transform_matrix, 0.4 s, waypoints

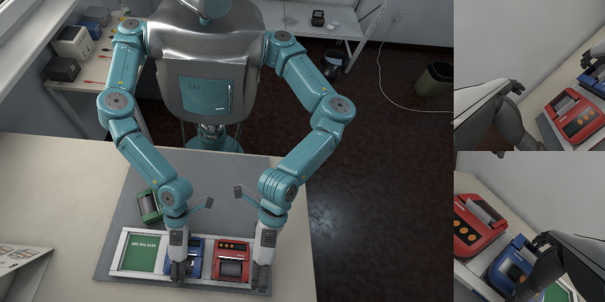R 688 -7 65, 6 2 -100, 100 0 6, 96, tips 15 -15 122, 21 115 118, 4 114 122. L 689 193 163, 4 -1 -100, -100 2 -4, 96, tips 15 28 113, 21 -122 113, 4 -122 115. Base. Camera 789 97 830, -52 0 -85, -7 100 4
right matrix: 0.003 0.998 0.057 0.688 1.000 -0.004 0.024 -0.007 0.024 0.057 -0.998 0.065; gripper: 0.096; thumb: 0.015 -0.015 0.122; index: 0.021 0.115 0.118; middle: 0.004 0.114 0.122
left matrix: -0.017 -0.999 0.040 0.689 -1.000 0.017 -0.013 0.193 0.012 -0.040 -0.999 0.163; gripper: 0.096; thumb: 0.015 0.028 0.113; index: 0.021 -0.122 0.113; middle: 0.004 -0.122 0.115
base: 0.000 0.000 0.000

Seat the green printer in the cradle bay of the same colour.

right matrix: 0.124 0.991 0.053 0.652 0.992 -0.125 0.009 -0.034 0.016 0.052 -0.999 0.100; thumb: 0.014 -0.032 0.111; index: 0.021 0.129 0.107; middle: 0.004 0.126 0.111
left matrix: -0.017 -0.999 0.040 0.689 -1.000 0.017 -0.013 0.193 0.012 -0.041 -0.999 0.163; index: 0.021 -0.122 0.114; middle: 0.004 -0.123 0.115
